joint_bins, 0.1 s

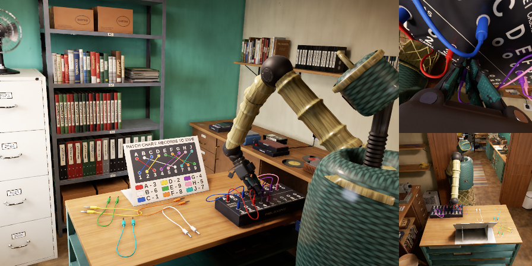R joints 136 -5 -14 107 -1 -68 157, 574 -338 930, -63 -13 -77, 22 -98 -1, 12. Torso joints 599. Camera -149 907 1575, 64 -72 -26, -74 -67 5

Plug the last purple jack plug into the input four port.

128 128 128 128 128 128 128 0 128
